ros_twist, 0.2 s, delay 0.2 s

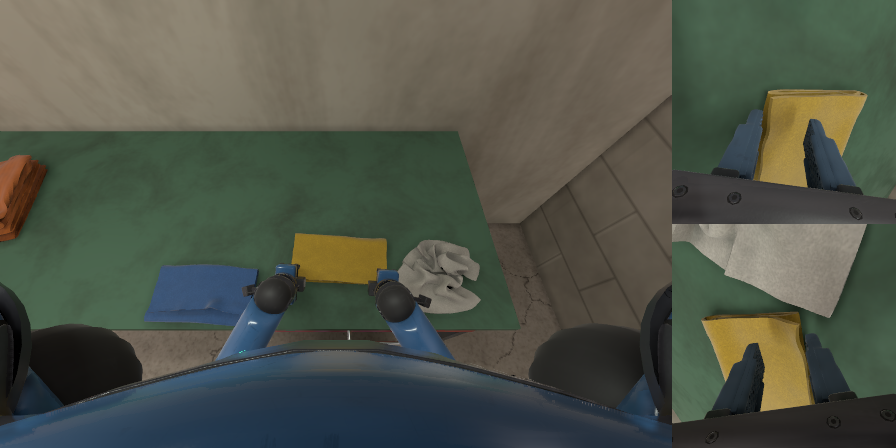R 341 -131 873, 49 -4 -87, -87 5 -50, 41. L 357 121 873, 50 -4 -87, 87 -6 50, 41. Base. Head 0 60. Camera 96 0 1629, 50 0 -87, 0 -100 0

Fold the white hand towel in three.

right_twist: {linear: {x: -0.014, y: -0.003, z: 0.042}, angular: {x: 0.00, y: 0.13, z: 0.00}}
right_gripper: {position: 0.041}
left_twist: {linear: {x: -0.021, y: 0.001, z: 0.040}, angular: {x: 0.00, y: 0.12, z: 0.00}}
left_gripper: {position: 0.041}
cmd_vel: {linear: {x: 0.000, y: 0.000}, angular: {z: 0.00}}
head: {pan: 0.00, tilt: 0.00}
